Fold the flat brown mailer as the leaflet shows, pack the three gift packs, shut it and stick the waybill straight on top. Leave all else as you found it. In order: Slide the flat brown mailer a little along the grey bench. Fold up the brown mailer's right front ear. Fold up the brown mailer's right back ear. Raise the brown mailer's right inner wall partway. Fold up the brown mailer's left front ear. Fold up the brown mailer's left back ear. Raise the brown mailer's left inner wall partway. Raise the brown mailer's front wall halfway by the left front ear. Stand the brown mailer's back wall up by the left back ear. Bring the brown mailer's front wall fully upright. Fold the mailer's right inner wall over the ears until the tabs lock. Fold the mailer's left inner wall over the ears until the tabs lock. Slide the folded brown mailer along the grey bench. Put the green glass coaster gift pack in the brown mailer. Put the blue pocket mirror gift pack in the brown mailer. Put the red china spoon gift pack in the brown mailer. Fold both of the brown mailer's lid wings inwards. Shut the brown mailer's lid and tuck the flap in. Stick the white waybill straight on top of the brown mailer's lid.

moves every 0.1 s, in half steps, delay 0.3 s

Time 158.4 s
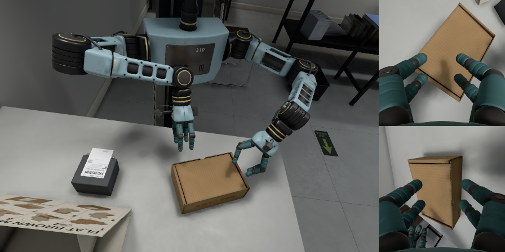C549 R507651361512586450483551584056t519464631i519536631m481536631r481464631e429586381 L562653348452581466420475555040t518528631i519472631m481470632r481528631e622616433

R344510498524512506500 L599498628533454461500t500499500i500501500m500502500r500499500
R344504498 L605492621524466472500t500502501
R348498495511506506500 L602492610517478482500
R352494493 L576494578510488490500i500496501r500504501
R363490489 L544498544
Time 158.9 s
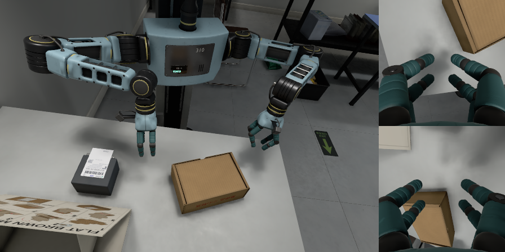C549 R477653358505596471490529595057t519464631i519536631m481536631r481464631e403597394 L582654374491597477401494515025t518522630i519480630m481479630r481520630e629608448

R398494490 L519500519505498496500m500499500
L506500506
hold
hold
R496498503
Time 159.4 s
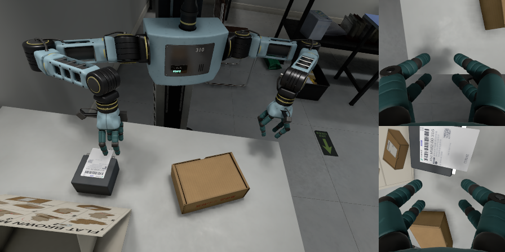C549 R450651356503597474492526596057t519464631i519536631m481536631r481464631e388612414 L594653386498598482400500508034t518525631i519475631m481475631r481525631e633609461

hold
hold
B500500499
B503502489
B508505472
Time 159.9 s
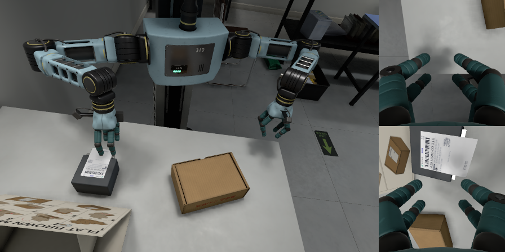C549 R449651356502597474492526596057t519464631i519536631m481536631r481464631e387612414 L594653386499598483400500508034t518525631i519475631m481475631r481525631e633609461

B512508457
B512509453
R502500501 B510508461
B506504479
hold
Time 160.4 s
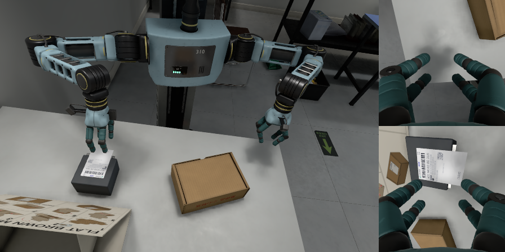C549 R441652359499597474502526597057t519464631i519536631m481536631r481464631e386612424 L588653372497599483402500519034t518525631i519475631m481475631r481525631e634609443

hold
hold
hold
hold
R502532501 L504502505
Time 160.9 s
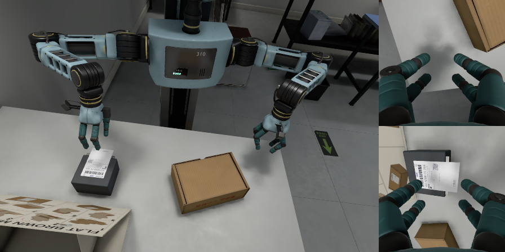C549 R438651361498597474506526596057t519464631i519536631m481536631r481464631e385612427 L585653369496598483403500523034t518525631i519475631m481475631r481525631e635609437

R504560502 L507502508
R503558504
R503536504
hold
hold
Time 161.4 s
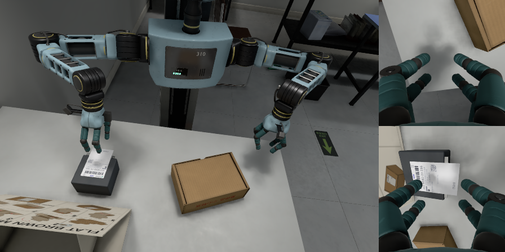C549 R438658360498597474506526596057t519464631i519536631m481536631r481464631e385613428 L586654369496598483403500522034t518525631i519475631m481475631r481525631e635609438

hold
hold
R499520502
R500542500497500501500
R501556498496500500500
R502556496491500500500
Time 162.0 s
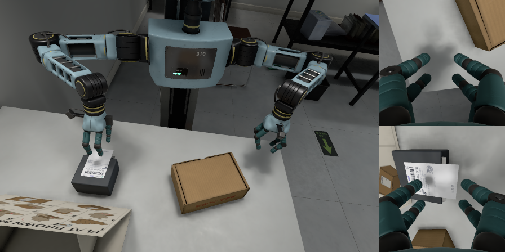C549 R438660360498597474506526596057t519464631i519536631m481536631r481464631e385614428 L586654369496598483403500523034t518525631i519475631m481475631r481525631e635609438

R501544489489500499500
R500530484488500501500
R499516486
hold
hold
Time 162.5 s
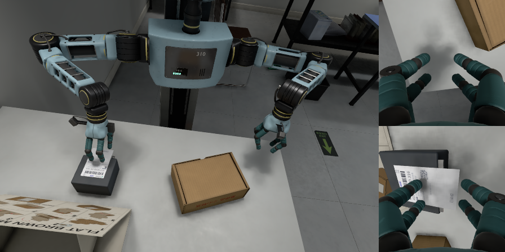C549 R438670359498595470506530595057t519464631i519536631m481536631r481464631e385615429 L586654369496598483403500523034t518525631i519475631m481475631r481525631e635609438

hold
hold
Rt500505500i500495500m500495500r500505500
R501496503
R500496500t500505500i500495500m500495500
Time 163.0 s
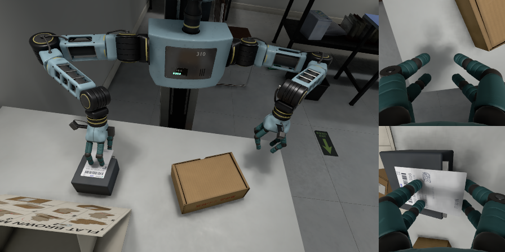C549 R438672357498595468506532594057t519464631i519536631m481536631r481464631e385615429 L586654369496598483403500523034t518525631i519475631m481475631r481525631e635609438

R500494500503500499500t500505500i500495500m500495500r500505500
R501492498t500505500i500495500m500495500r500505500
R500490500t500505500i500495500m500495500r500505500
R500486500t500505500i500495500m500495500r500505500
R500484500t500505500i500494500m500495500r500505500
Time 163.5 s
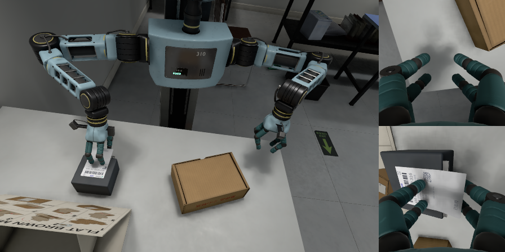C549 R438671357498595468506532595045t519470631i519530631m481530631r481469631e385615428 L586654369496598483403500523034t518525631i519475631m481475631r481525631e635609438

R500484500t500505500i500494500m500495500r500505500
R500484500502500501500t500505500i500494500m500495500r500505500
R500484500t500505500i500494500m500495500r500505500
R500484500t500505500i500494500m500495500r500505500
R500486500t500505500i500494500m500495500r500505500
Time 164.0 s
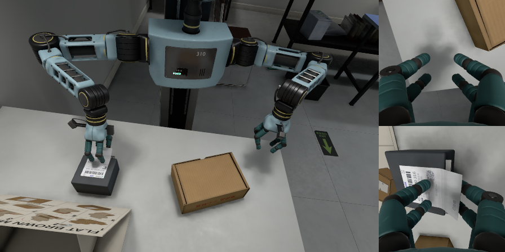C549 R438669357498595469506531595030t519477631i519523631m481523631r481476631e385614428 L586654369496598483403500523034t518525631i519475631m481475631r481525631e635609438

R501488503501500498500t500505500i500494500m500495500r500505500
R501490503503500499500t500505500i500494500m500495500r500505500
Rt500505500i500494500m500495500r500505500
R500494504t500505500i500494500m500495500r500505500
Rt500505500i500494500m500495500r500504500
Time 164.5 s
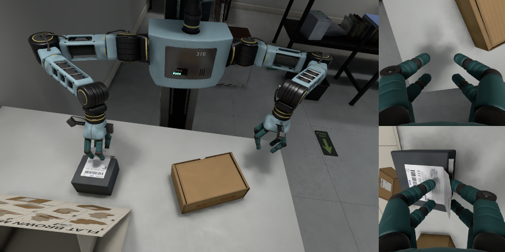C549 R438666357498595470506530595014t519485631i519515631m481517631r481483631e385614427 L586654369496598483403500523034t518525631i519475631m481475631r481525631e635609438

R499498506t500505500i500494500m500495500r500505500
R501500507503500499500t500505500i500495500m500495500r500505500
Rt500505500m500495500
Rt500500499m500495500r500505500
Rt500502499i500496499m500499500r500501500
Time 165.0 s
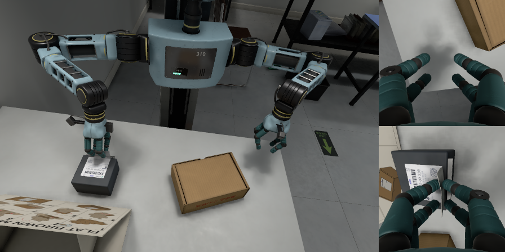C549 R438665357498596471506529595000t519492631i519507632m481510631r481489631e385614427 L586654369496598483403500523034t518525631i519475631m481475631r481525631e635609438

Rt500505498i500491496m500495498r500505498
Rt500509496i500487494m500491495r500509495
Rt500511495i500485492m500488493r500512493
Rr500511494
Rt500509496
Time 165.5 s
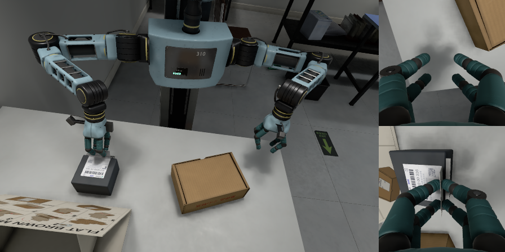C549 R438665358498596472506528596000t519493631i519506632m481506631r481493631e385614427 L586654369496598483403500523034t518525631i519475631m481475631r481525631e635609438

Rm500489495
hold
R499494502
R499480497
R499462493
R499448488
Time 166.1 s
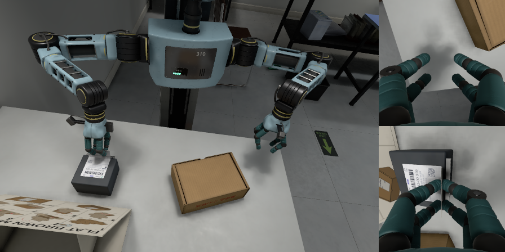C549 R438665358498596472506528596000t519494631i519505632m481506630r481494630e385614427 L586654369496598483403500523034t518525631i519475631m481475631r481525631e635609438

R499438481
R498432474
R499424468
R506414467
R521408470498498499500e520452459
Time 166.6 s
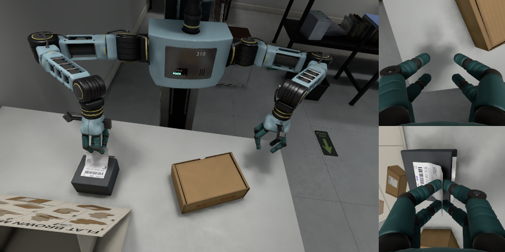C549 R438658356498596472506528596000t519494631i519505632m481506630r481494630e386612425 L586654369496598483403500522034t518525631i519475631m481475631r481525631e635609438

R562426477496494500500
R607452483491488500500
R641474488485484499500
R658486490481480497500 L502500501
R664492491480478496500e570444422
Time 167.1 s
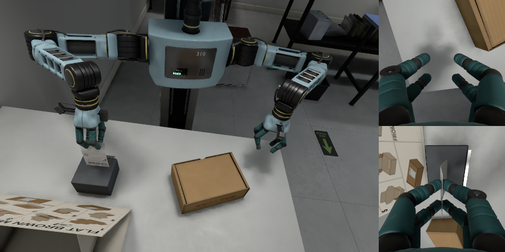C549 R443641349499596471505529596000t519494631i519505632m481506630r481494630e391602415 L586654369496598483403500522034t518525631i519475631m481475631r481525631e635609438

R665494494478476495500e580446423
R663494493477474497500e588448425
R663494493477474497500e596456427 L496498495502496501500
R666494492478474495500e606462430 L476494455506478501500
R666494492478476495500e615470435 L453490411513456500500
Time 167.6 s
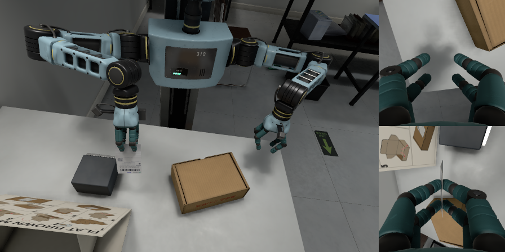C549 R474638346504591460492541591000t519494631i519505632m481506630r481494630e405591399 L586654369496598483403500523034t518525631i519475631m481475631r481525631e635609438

R665494489481478494500e623474441 L432488374521436500500
R662494490484480496500e630482450 L421486360525426500500
R658496490487486495500e634488459 L415484359521434500500
R647500493491490495500e629496467 L412484368513448500500
R610524498 L401488394507468499500
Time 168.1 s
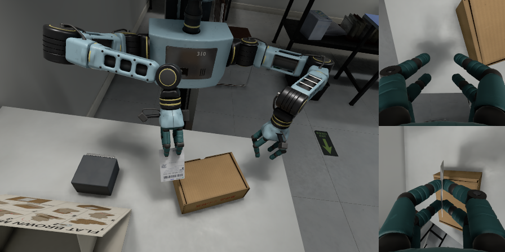C549 R507637343512585448479553582000t519494631i519505632m481506630r481494630e428584386 L580653355499600491400499499034t518525631i519475631m481475631r481525631e624606417

R571546500 L388494421
R534546500 L378498441
L372500451
L372500456
L379502459
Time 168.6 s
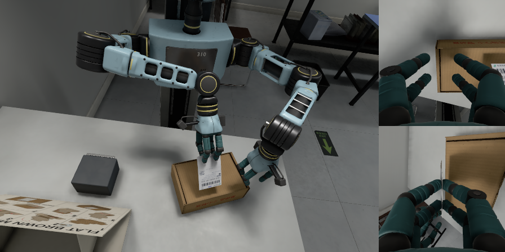C549 R531641341516582446475557579000t519494631i519505632m481506630r481494630e447585381 L561651332500600502404500471034t518525631i519475631m481475631r481525631e598603396

Ri500485492r500509496 L412500473
L449500486
hold
hold
L499500502497500501500
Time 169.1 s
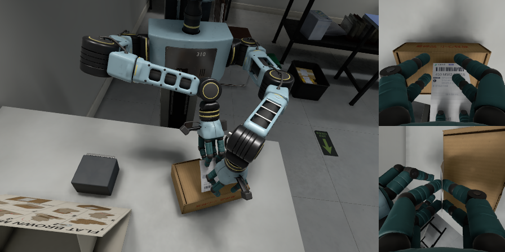C549 R532643341517582445476557578000t519494631i519505632m481506630r481494630e448585381 L539651324500600501405501470034t518525631i519475631m481475631r481525631e575604390

hold
hold
L500498504
hold
hold
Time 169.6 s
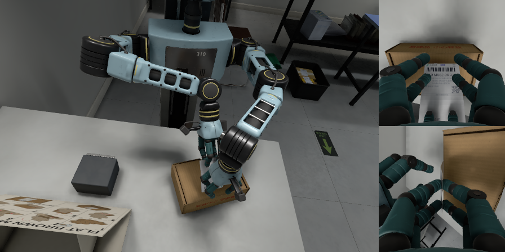C549 R532643341517582445476557578000t519494631i519505632m481505630r481494630e448585381 L537651323500600500405500470034t518525631i519475631m481475631r481525631e575604390

R502522505499500502500
R501542510499502502500
R498554521
R491554534
R487554541
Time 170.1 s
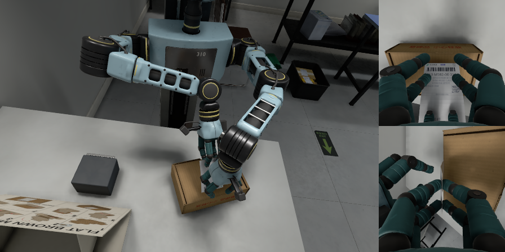C549 R532645341517582445475557578000t519494631i519505632m481505630r481494630e448586380 L537651323500600500405500470034t518525631i519475631m481475631r481525631e575604390

R487556541 L499502506
R491556534 L494522524
R494554524 L487544545
R496550516e510516494 L484560555498500499500
R498540512 L484564555
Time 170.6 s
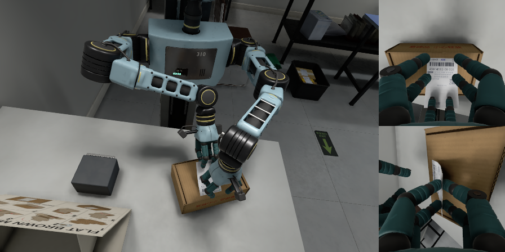C549 R530656347516582445476558578000t519494631i519506631m481505630r481493630e448590379 L537651324500600500405500470034t518525631i519475631m481475631r481525631e576604390

R498528508 L486562547497500501500
L490558535497500501500
L495550522
L498538512
L499524506
